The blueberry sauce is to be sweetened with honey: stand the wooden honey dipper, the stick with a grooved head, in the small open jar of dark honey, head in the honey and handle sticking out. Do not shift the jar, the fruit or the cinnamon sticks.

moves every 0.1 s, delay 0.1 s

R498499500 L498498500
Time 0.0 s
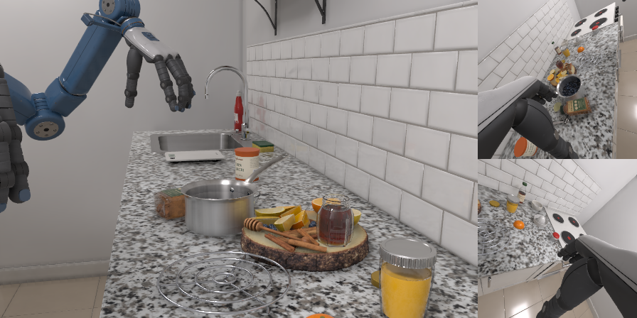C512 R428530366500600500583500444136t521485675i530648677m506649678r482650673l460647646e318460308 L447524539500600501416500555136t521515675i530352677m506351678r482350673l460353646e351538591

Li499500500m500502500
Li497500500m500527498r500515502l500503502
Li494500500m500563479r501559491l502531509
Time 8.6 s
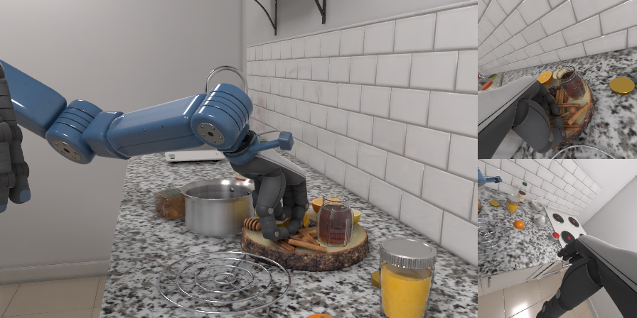C512 R428530366499600500583501444136t521485675i530648677m506649678r482650673l460647646e318460308 L524580451510599496441503419000t525449655i526418656m508439605r486443594l469444584e411536500

Li499499501
hold
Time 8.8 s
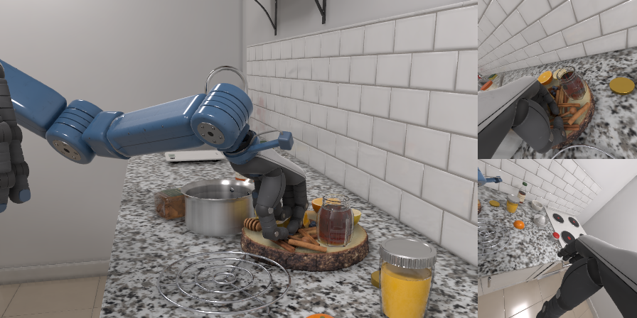C512 R428530366499600500583500444136t521485675i530648677m506649678r482650673l460647646e318460308 L524580452510599496441503419000t525449655i526418657m508439605r486443594l469444584e411536500

L499500500i500499501m499499501
hold
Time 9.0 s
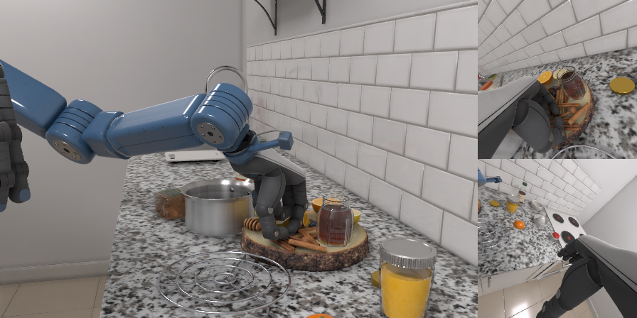C512 R428530366499600500583500444136t521485675i530648677m506649678r482650673l460647646e318459308 L524580452510599496441503419000t525449655i526418657m508439605r486443594l469444584e411536500

Lm498500500
Lt500498500i502502501
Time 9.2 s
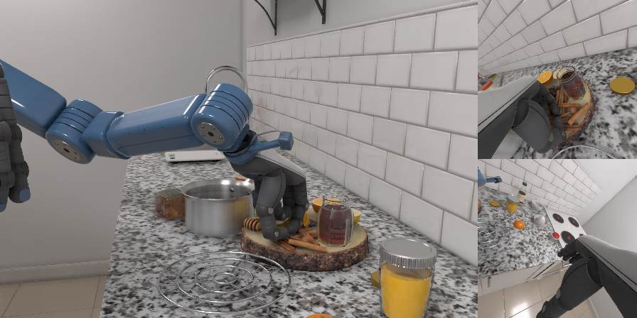C512 R428530366499600500583500444136t521485675i530648677m506649678r482650673l460647646e318459308 L524580452510599497441503419000t525449655i526418657m507438605r486443594l469444584e411536500

Lt500495500i503505500
Li503505500
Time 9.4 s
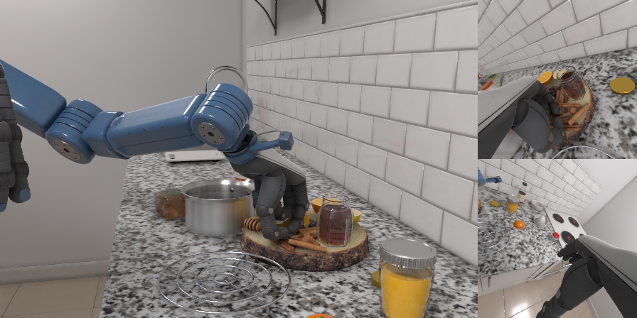C512 R428530366499600500583500444136t521485675i530648677m506649678r482650673l460647646e318460308 L524580452510599497441503419000t525449655i527419657m507439605r486443594l469444584e411536500

Lt500495500i502505500
Lt500496500i500503501
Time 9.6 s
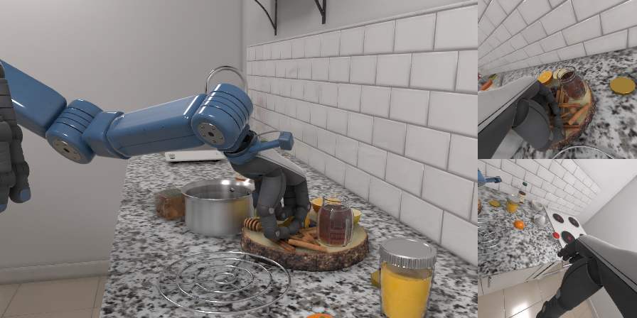C512 R428530366499600500583500444136t521485675i530648677m506649678r482650673l460647646e318460308 L525580452510599497441503419000t525445655i529423656m506439605r486443594l469444584e411536500

Lt500500499i499499500m501499500
Lt500497497i498502498m501500498r500500498l501500499
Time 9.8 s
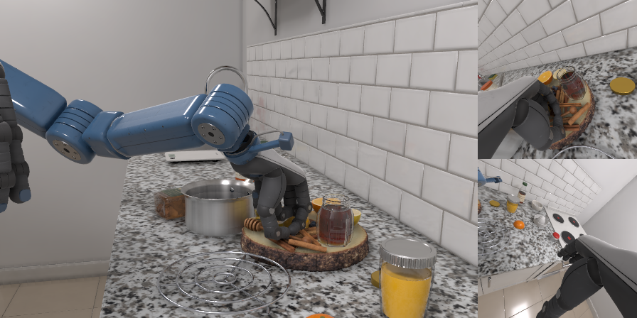C512 R428530366499600500583500444136t521485675i530648677m506649678r482650673l460647646e318460308 L524580452510599497441503419000t525444656i530424657m506439605r486443594l469444584e411536500

Lt501495496i499505497m502500495r500500496l501499496
Lt501493496i500506497r500500496
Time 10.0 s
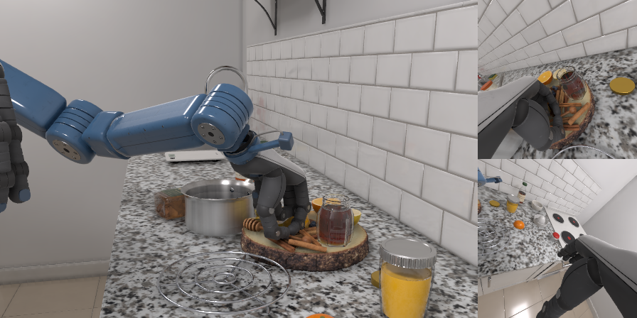C512 R428530366499600500583500444136t521485675i530648677m506649678r482650673l460647646e318460308 L524581452510599497441503419000t524444655i529424656m507438605r486443593l470444584e411536500

Lm501500495r500500496l501499496
Lt501493497i500506497m501500496r500500496l501499497
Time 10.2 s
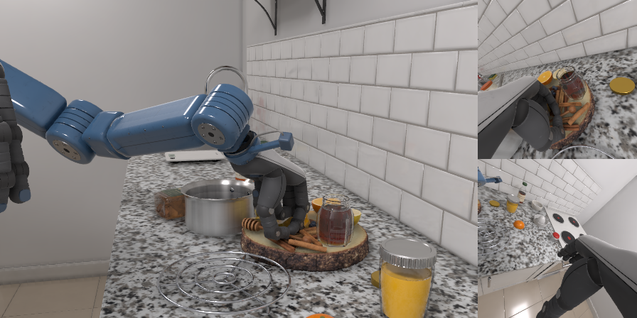C512 R428530366499600500583500444136t521485675i530648677m506649678r482650673l460647646e318460308 L525580452510599497441503419000t524444654i528424656m508438601r486443590l470443581e411536500

L498498499m501500496r500499496l501499497
L498494499m501500496r500499496l500499497
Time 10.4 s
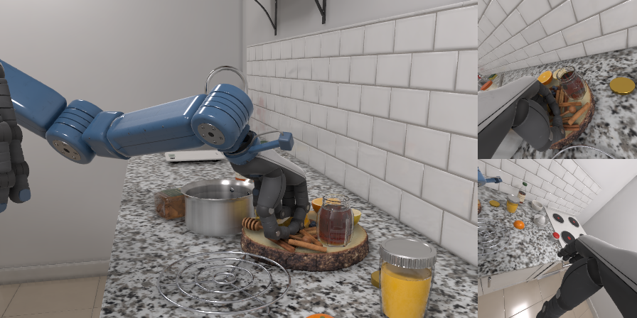C512 R428530366499600500583500444136t521485675i530648677m506649678r482650673l460647646e318460308 L524580452510599497441503419000t524444654i528424656m508438598r486443588l470443579e411536500

L498490500m500500496r500499496l500500497
L499484500m500500496r499499496l500499497
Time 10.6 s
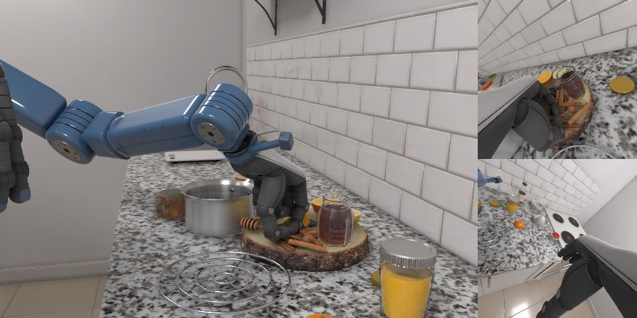C512 R428530366499600500583500444136t521485675i530648677m506649678r482650673l460647646e318460308 L524580451510599497441503419000t524444654i527424656m509438596r486442586l470442577e411536500

L498481500499500499500m500499496r499499496l500499497
L497476500498499496500
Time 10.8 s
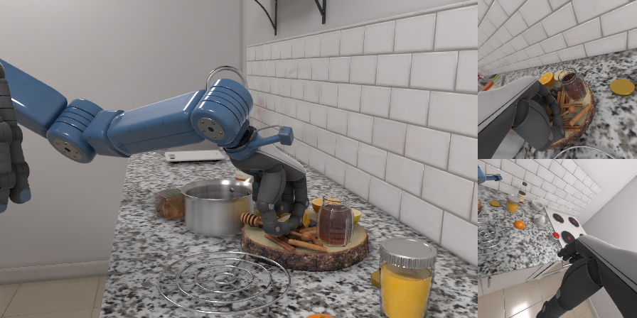C512 R429530366499600500583501444136t521485675i530648677m506649678r482650673l460647646e318460308 L524578452510599496441503419000t524444654i527424656m509438593r486442583l470442575e412536500

L496473502496499492500i500507496m500498498r500498498l500499498
L496470502493498488500
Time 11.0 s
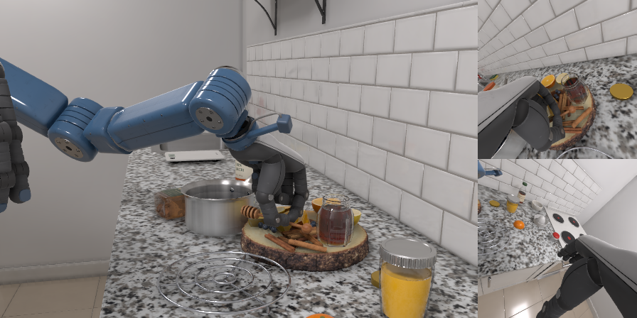C512 R428530366499600500583501444136t521485675i530648677m506649678r482650673l460647646e318459308 L524573451513599495441504419000t524444654i527424656m509437591r486442581l469441573e412535502

L496470503491497486500
L495472501491497485500t501494497m500500499r499498499e493509518
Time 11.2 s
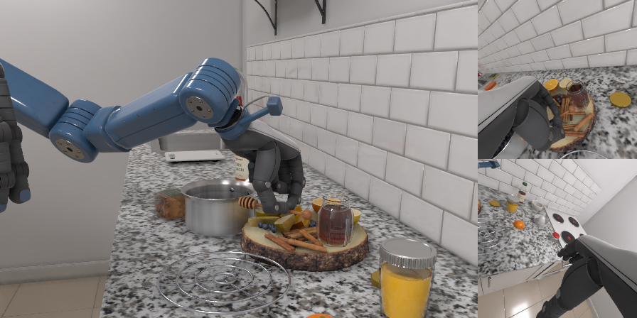C512 R428530366499600500583501444136t521485675i530648677m506649678r482650673l460647646e318459308 L524567452521597491443505418000t524444654i526424656m509436590r486440580l469440573e411537506

L496474502491497484500
L497476501491497484500
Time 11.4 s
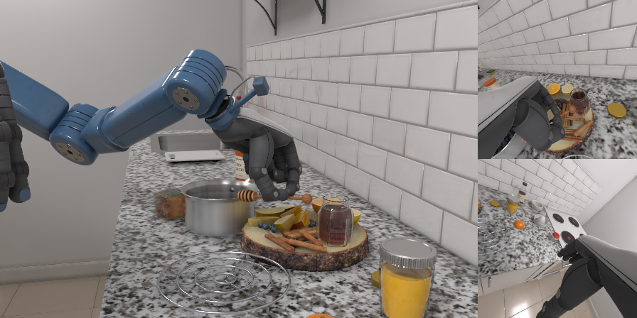C512 R428530366499600500583501444136t521485675i530648677m506649678r482650673l460647646e318460308 L524561452532594485445506417000t524444654i526424656m509436589r486440580l469440572e409539511

L498477501490497484500
L500477501490497484500
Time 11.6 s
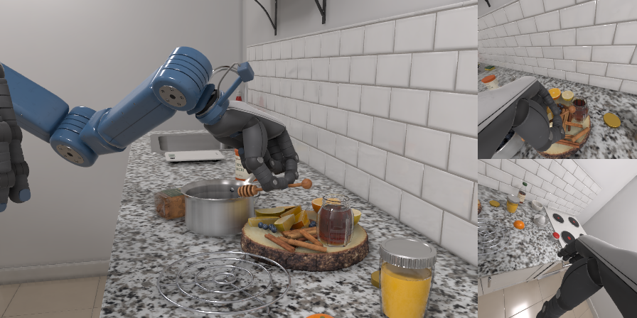C512 R428530366499600500583501444136t521485675i530648677m506649678r482650673l460647646e318460308 L524556452543588480448507415000t524444654i526424656m509436589r485439579l469440572e407542515

L501479500491497484500
L503480499491497484500e493508506
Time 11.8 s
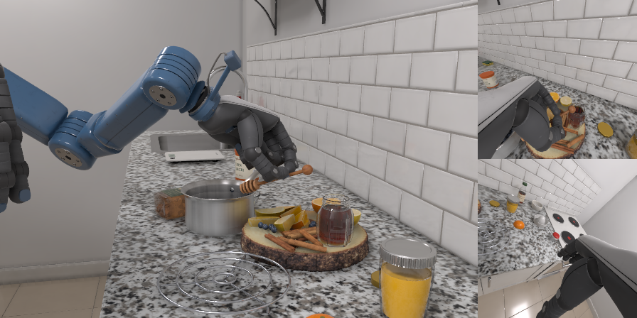C512 R428530366499600500583501444136t521485675i530648677m506649678r482650673l460647646e318460308 L525551452554581475450506414000t524444654i526424656m509436589r485439579l469440572e404544518

L505481499491497484500e493507504
L507482499490497484500e493508501
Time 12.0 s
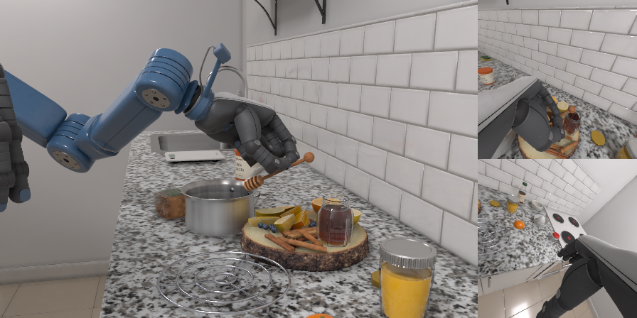C512 R428530366499600500583501444136t521485675i530648677m506649678r482650673l460647646e318460308 L526546451563572472453507412000t524444654i526424656m509436589r485439579l469440572e403546520

L509484498490497483500e493509498
L512485498491496483500e495508495
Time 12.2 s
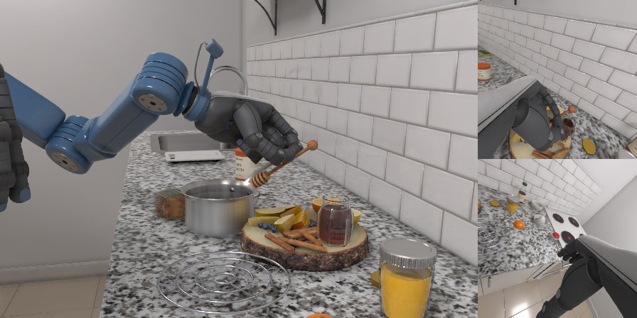C512 R428530366499600500583501444136t521485675i530648677m506649678r482650673l460647646e318459308 L529542451571563468455506411000t524444654i526424656m509436589r485439579l469440572e401548521

L514487497491496483500
L516488496491497483500
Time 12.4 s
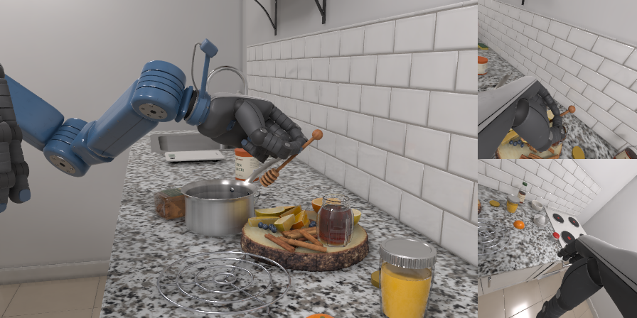C512 R428530366499600500583500444136t521485675i530648677m506649678r482650673l460647646e318460308 L532538451579552466458505409000t524444654i526424656m509436589r485439579l469440572e400549521

L517490496490497483500t500494498
L520491497490497483500
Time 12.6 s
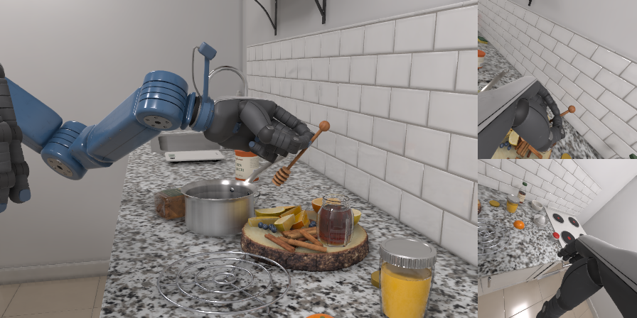C512 R428530366499600500583500444136t521485675i530648677m506649678r482650673l460647646e318460308 L536535450585540465460504408000t524444654i526424656m509436589r485439579l469440572e399551519

L521494496491496484500e502502478
L522496495492496484500e505498476
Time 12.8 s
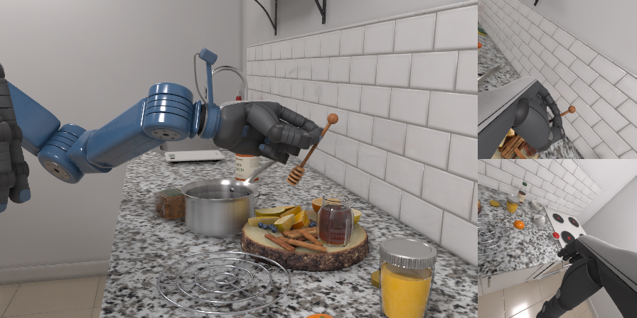C512 R428530366499600500583500444136t521485675i530648677m506649678r482650673l460647646e318460308 L541533449589527464462502407000t524444655i526424656m509436589r485439579l469440572e398552516

L521497494492497486500e505498473
L517498496494498489500e503499473
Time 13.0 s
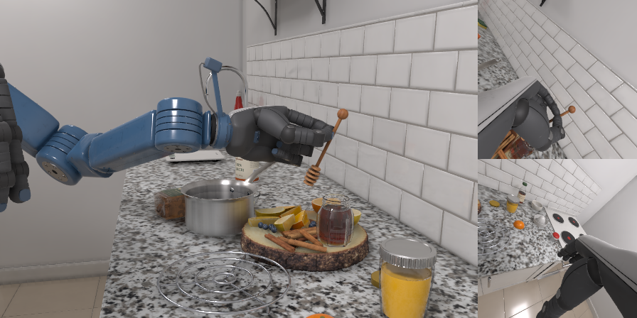C512 R428530366499600500583500444136t521485675i530648677m506649678r482650673l460647646e318460308 L546531448593514465465500406000t524444655i526424656m509436589r485439579l469440572e399552512

L512498498496499493500t500495497i502508495e502500476
L505498499498499496500
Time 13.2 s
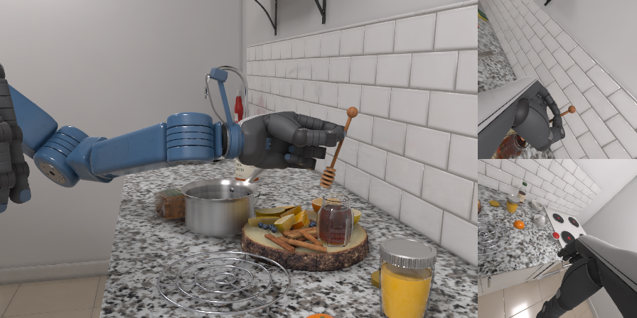C512 R429530366499600500583500444136t521485675i530648677m506649678r482650673l460647646e318460308 L550531447594505466466499406000t524444655i526424656m509436589r485439579l469440572e399552508

hold
hold
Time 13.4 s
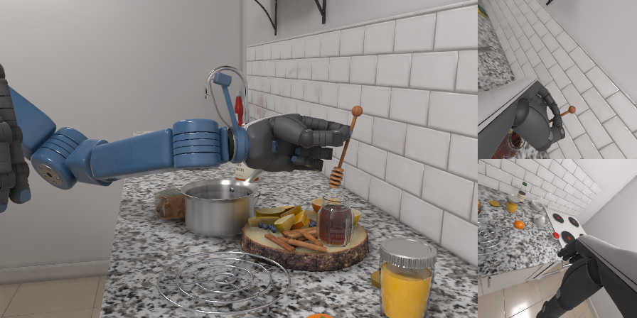C512 R428530366499600500583500444136t521485675i530648677m506649678r482650673l460647646e318459308 L552531447594502466466498406000t524444654i527424656m509436589r485439579l469440572e399553505

hold
L498505502e497504491
